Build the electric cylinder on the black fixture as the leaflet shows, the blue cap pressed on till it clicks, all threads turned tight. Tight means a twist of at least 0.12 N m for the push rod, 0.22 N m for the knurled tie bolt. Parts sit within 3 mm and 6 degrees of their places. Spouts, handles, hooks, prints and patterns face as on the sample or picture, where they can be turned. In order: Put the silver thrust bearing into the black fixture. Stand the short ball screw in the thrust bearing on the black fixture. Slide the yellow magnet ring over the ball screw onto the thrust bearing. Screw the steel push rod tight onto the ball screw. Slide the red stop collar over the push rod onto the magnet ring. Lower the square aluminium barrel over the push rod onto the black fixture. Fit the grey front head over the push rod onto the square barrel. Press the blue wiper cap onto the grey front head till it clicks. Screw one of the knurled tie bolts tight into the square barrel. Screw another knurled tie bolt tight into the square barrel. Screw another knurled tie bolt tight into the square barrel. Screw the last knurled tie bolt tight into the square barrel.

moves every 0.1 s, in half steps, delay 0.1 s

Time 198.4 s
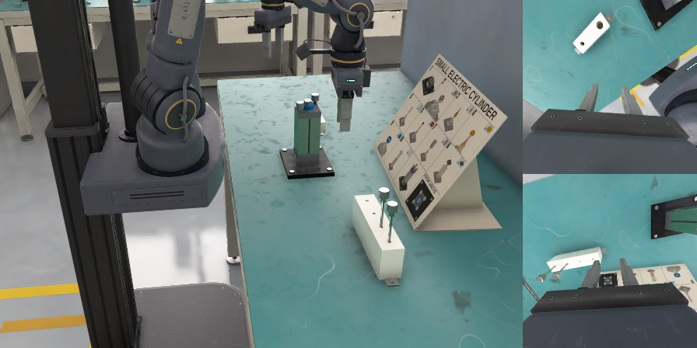C529 R540619512499600500492500600036e473522500 L506619639500600500438500422043e437523643

R536500398501420498500e524510483
R537502396500424497500
R536504398498430499500
R532514407498436499500
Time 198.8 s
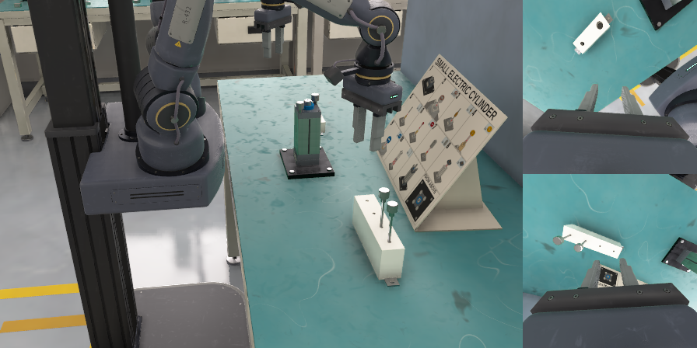C529 R547620493500600501445499584036e478524495 L506618639500600500438500422043e437522643

R526528423498446499500
R518536447500462500500
R508536471500478500500
R501526491500490497500
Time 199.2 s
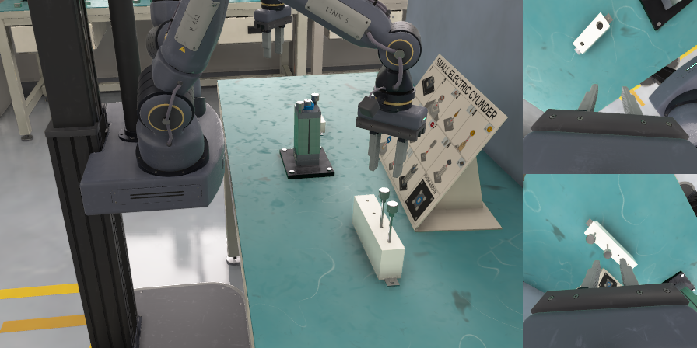C529 R554626475499600501416499555036e487529491 L506619639500600500438500422043e437522643

hold
R497500500
hold
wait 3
R499498502
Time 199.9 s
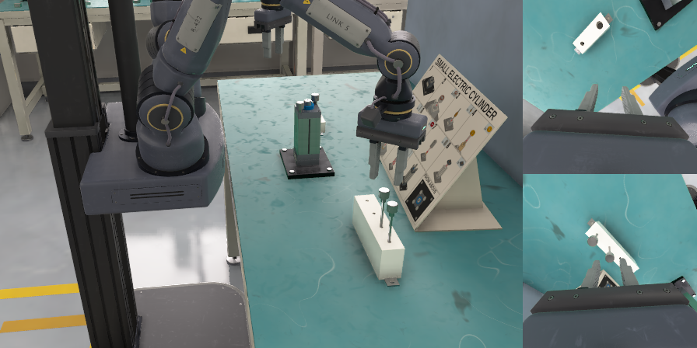C529 R554629475500600500415500553036e488530490 L506619639500600500438500422043e437522643

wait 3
R497506500
R496514499
R497526498
R498532499
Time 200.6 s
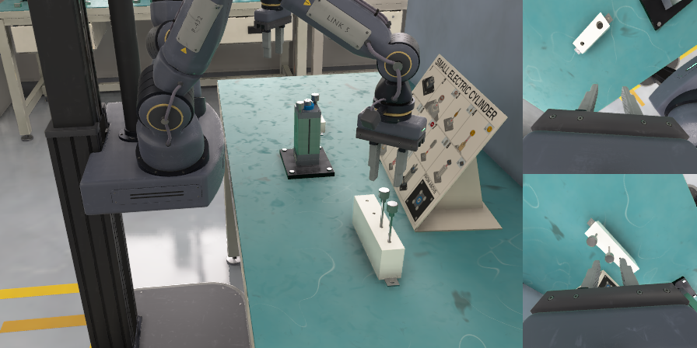C529 R554630475500600500415500553036e489530490 L506619639500600500438500422043e437522643

R497528500
R497520500500500500464
R498512499
hold
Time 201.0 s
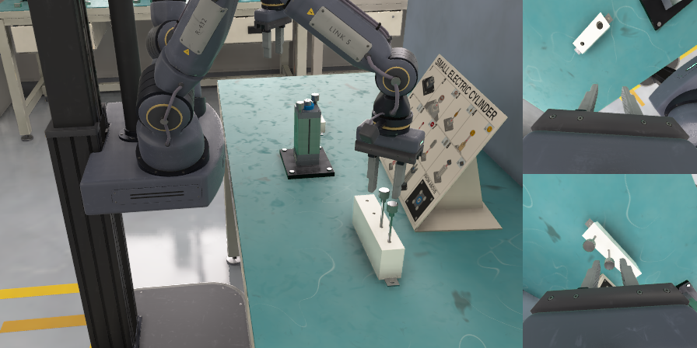C529 R554636475500600500415500553036e492532490 L506619639500600500438500422043e437522643

hold
hold
hold
hold
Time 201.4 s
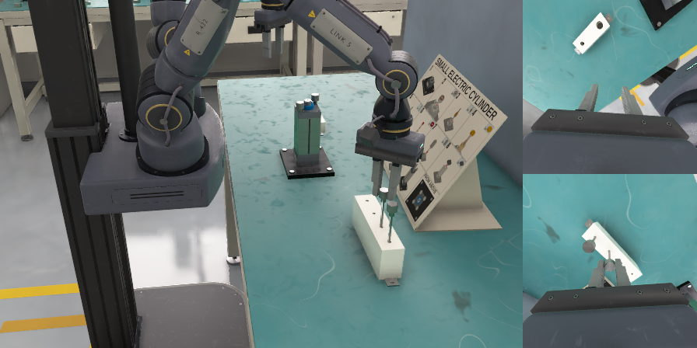C529 R554637475500600500415500553018e492532490 L506619639500600500438500422043e437522643

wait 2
R497484500
R497468500
R497450500
R497436500
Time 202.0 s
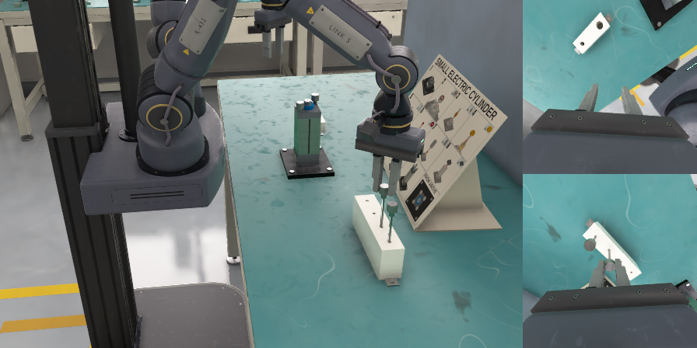C529 R554634475500600500415500553018e490531490 L506619639500600500438500422043e437522643

R499428502500498500500
R498428506500494500500
R491430523499484502500
R483436544500474500500
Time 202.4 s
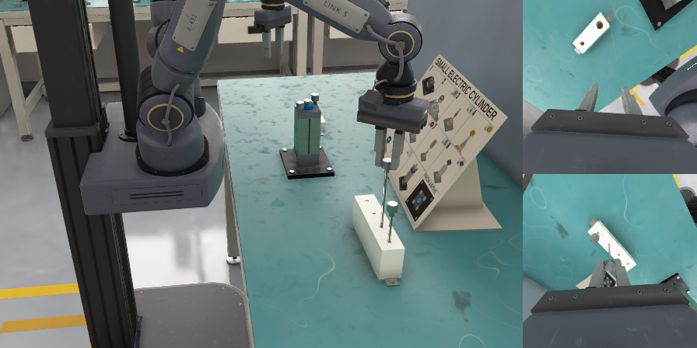C529 R554620475500600500414500551018e484528490 L506619639500600500438500422043e437522643

R476448569500468500500
R469458586500464500500
R467466594500460500500
R466470599502456501500
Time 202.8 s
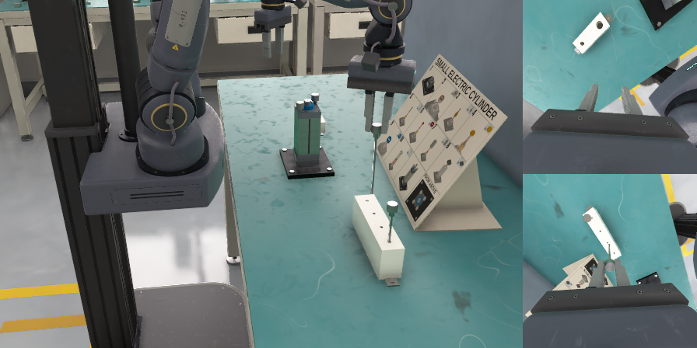C529 R550609486500600500406500534018e475524491 L506619639500600500438500422043e437522643

R465472601502452501500
R464472599500452500500
R463472597500452500500
R465472598502450501500
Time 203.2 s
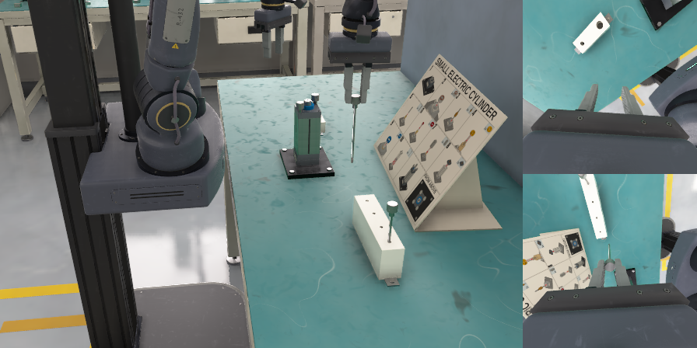C529 R543603507500600500400500501018e469522491 L506619639500600500438500422043e437522643

R465472601502448501500
R465472601502448501500
R466472599500450500500
R468472597500452500500
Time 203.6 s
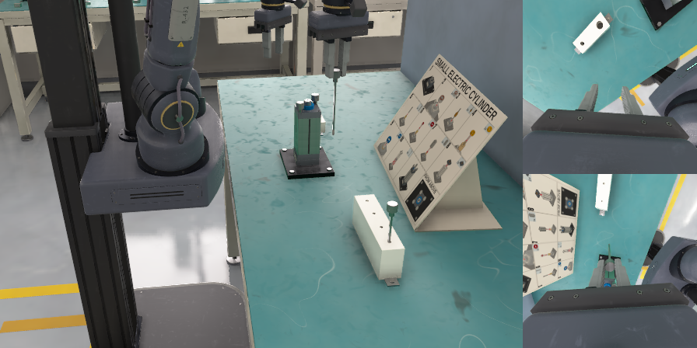C529 R535596531499600500409499459018e468521493 L506619639500600500438500422043e437522643

R465472598502452501500
R465472598502454501500e513498536
R465472598501456498500
R465474598501456498500
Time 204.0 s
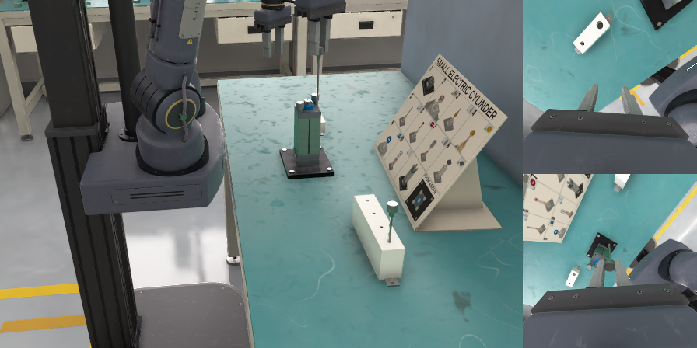C529 R528590553499600500429499430018e471521500 L506619639500600500438500422043e437522643

R468486590502462501500
R472500581502468501500
R477520560500474500500
R482538539501478498500
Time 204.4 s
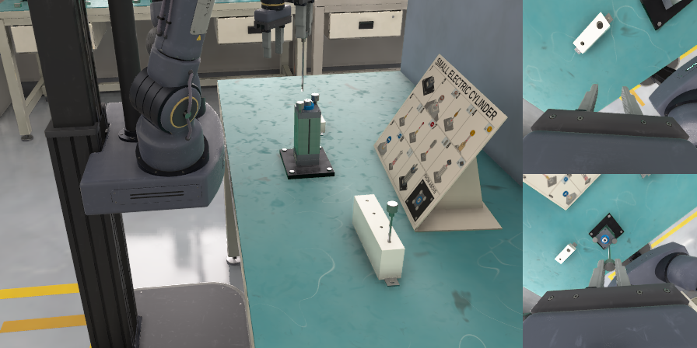C529 R521587573499600500452499412018e476522509 L506619639500600500438500422043e437523643

R490540517503486500500
R497532505502494501500
R498518499
hold
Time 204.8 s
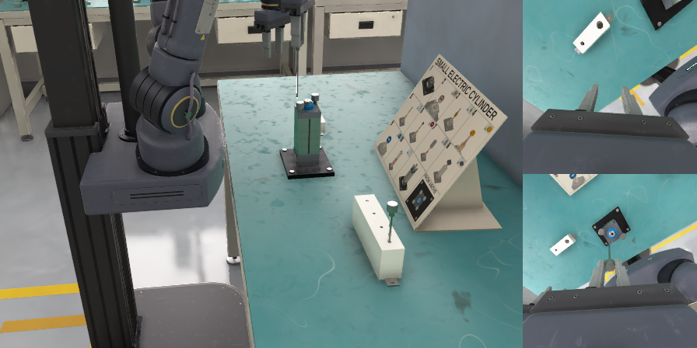C529 R519594578500600500462500407018e479522513 L506619639500600500438500422043e437522643

hold
hold
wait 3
R498498496
hold
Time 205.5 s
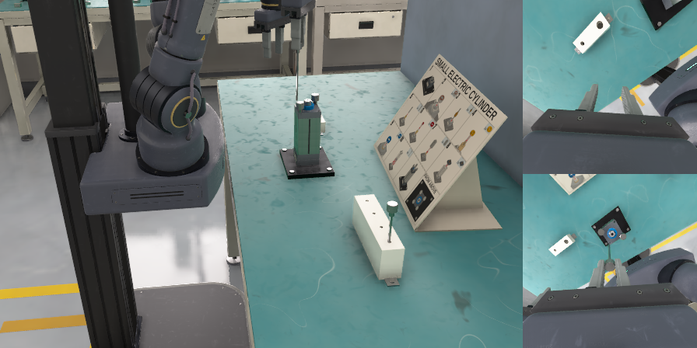C529 R519596578499600500462500407018e479522513 L506619639500600500438500422043e437522643

hold
hold
R498500499498500499500
R497504498
R497506498498500499500
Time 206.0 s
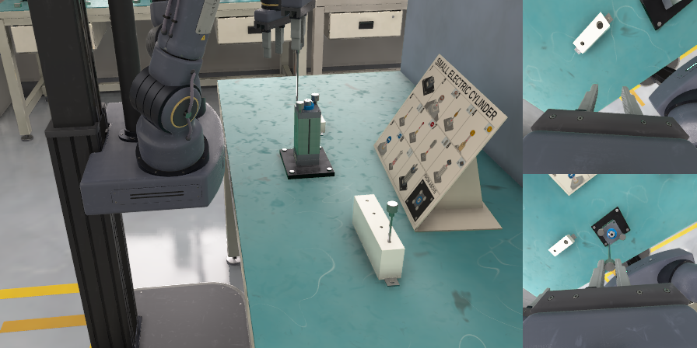C529 R519596578500600499462499407018e479522513 L506619639500600500438500422043e437522643

R497508498
R497508498
R498508499
R498508499
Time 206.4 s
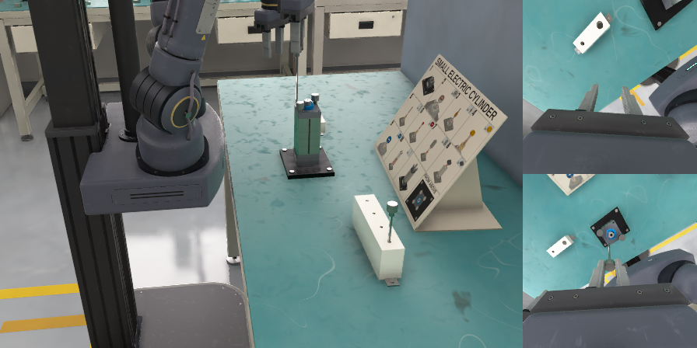C529 R519598578500600499462499407018e479522513 L506619639500600500438500422043e437522643

R498510499
R498510499
R498508499
R497508498
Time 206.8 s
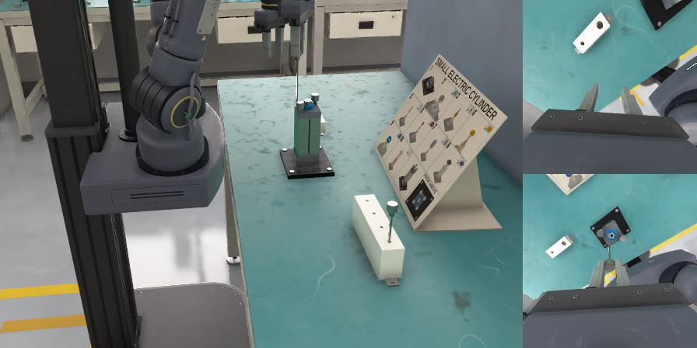C529 R519601578500600499462499407018e480523513 L506619639500600500438500422043e437522643

R497510498
R498510499
R498508499
R498506499
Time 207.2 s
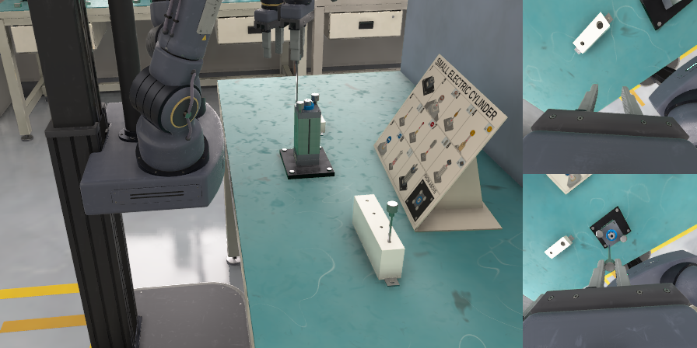C529 R519603578500600499462499407018e480523514 L506619639500600500438500422043e437522643

hold
hold
hold
R497510498
R498524499
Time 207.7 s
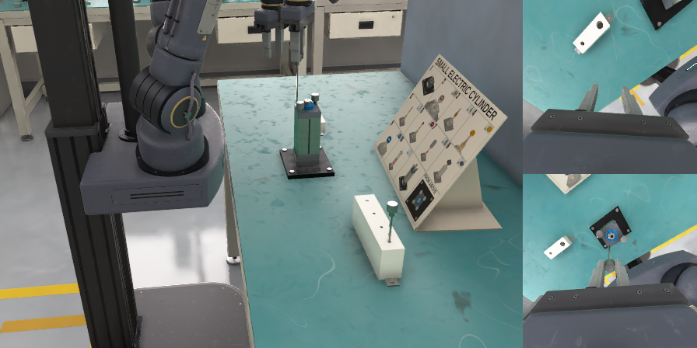C529 R519603578500600499462499407018e480523514 L506619639500600500438500422043e437522643

R500538497
R500546497
R498548499
R498550499
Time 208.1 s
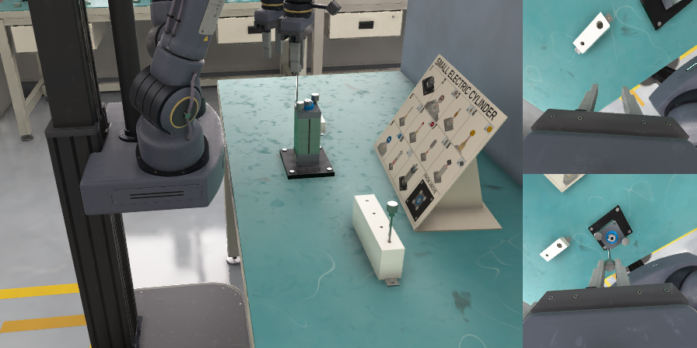C529 R519610578500600499462499407018e482524515 L506619639500600500438500422043e437522643

R497550498
R497548498
R498542499
R498536499
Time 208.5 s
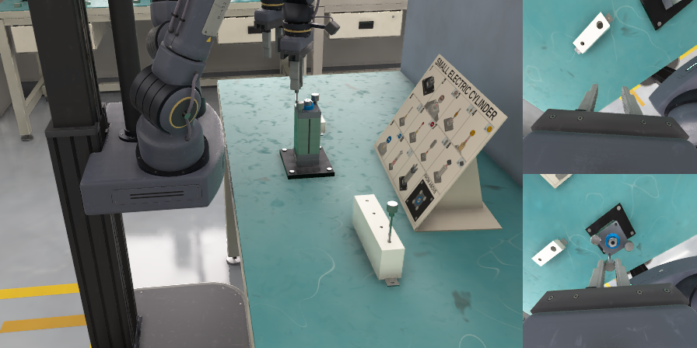C529 R519622578500600499462499407018e486526518 L506619639500600500438500422043e437522643

R498526499
R500514497500508500500
R498506499500546500500e488496516
R498504499498588499500
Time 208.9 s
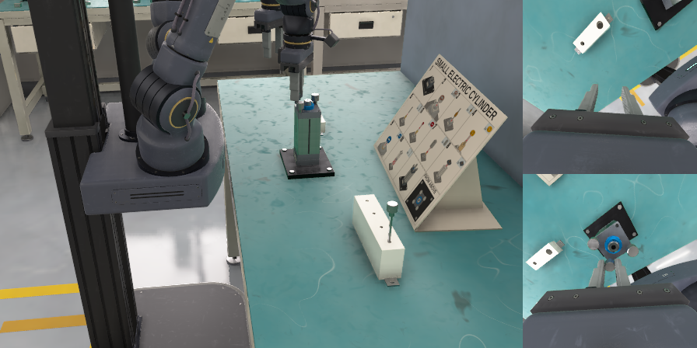C529 R519628578500600499460499408018e488527521 L506619639500600500438500422043e437522643

R498504499498608499500
R498504499500612500500
R497504498500616500500
R497504498500612500500
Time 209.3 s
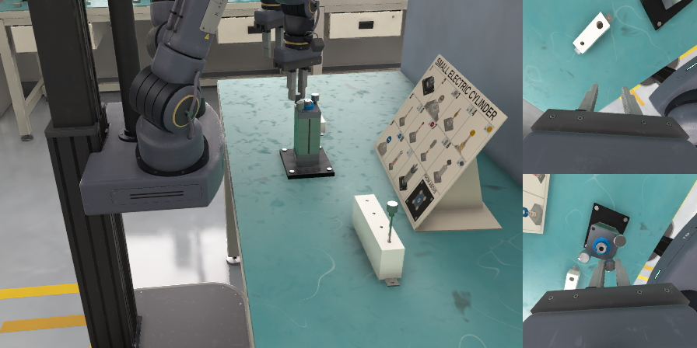C529 R519628578499600499410499457018e483525525 L506619639500600500438500422043e437523643

R497504498500614500500
R497504498500616500500e471494531
R497504498500614500500
R497504498500612500500
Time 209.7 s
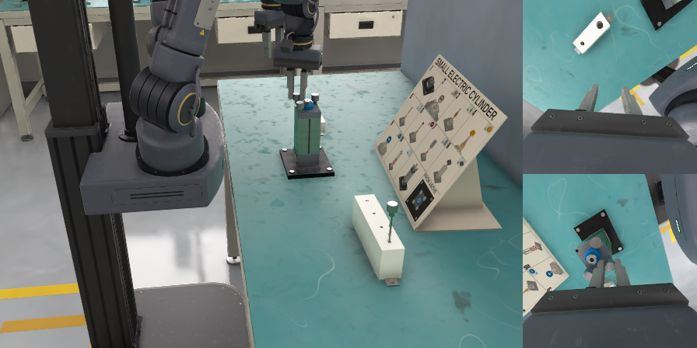C529 R519628578499600500408499538018e478524529 L506619639500600500438500422043e437522643

R497504498500614500500
R497504498500612500500
R497504498500614500500
R497504498500612500500e466504537
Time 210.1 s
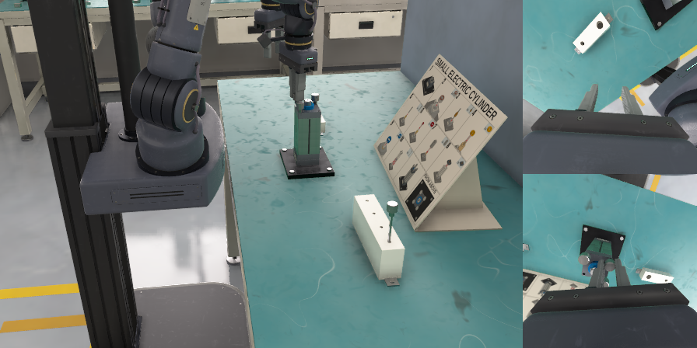C529 R519628578500600501466499594018e472523535 L506619639500600500438500422043e437522643

R497504498500614500500
R497504498500612500500
R497504498500616500500
R497504498500614500500
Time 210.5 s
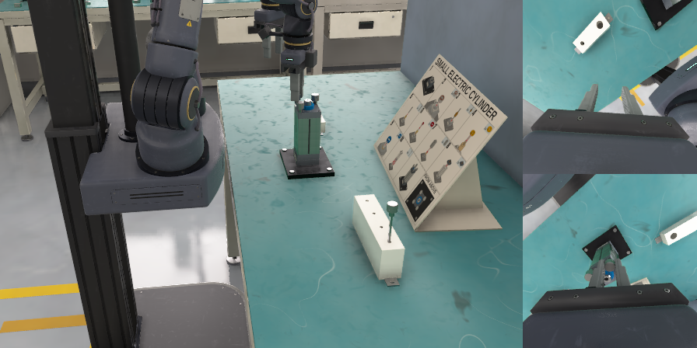C529 R519628578500600501547499588018e465524542 L506619639500600500438500422043e437523643

R497504498501612498500e462516549
R497504498501612498500
R498504499501614498500
R498504499501606498500
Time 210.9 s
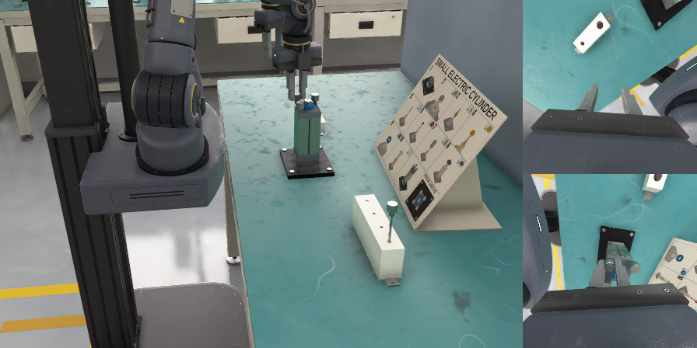C529 R519628578501600500597499525018e457527552 L506619639500600500438500422043e437522643

R498504499501566498500
R498504499501526498500
hold
hold
